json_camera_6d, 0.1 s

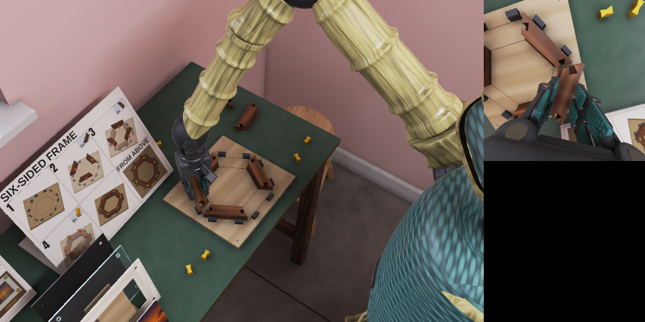R -122 70 1475, -1 60 80, -93 30 -23, 29. Base. Camera 1314, 0 -59 -81
{"arm": {"position": [-0.122, 0.070, 1.475], "rotation": [0.377, 0.746, -0.549, -0.926, 0.298, -0.231], "gripper": 0.029}, "base": [0.000, 0.000, 0.000]}

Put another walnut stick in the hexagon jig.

{"arm": {"position": [-0.116, 0.069, 1.487], "rotation": [0.415, 0.733, -0.539, -0.910, 0.332, -0.250], "gripper": 0.015}, "base": [0.000, 0.000, 0.000]}
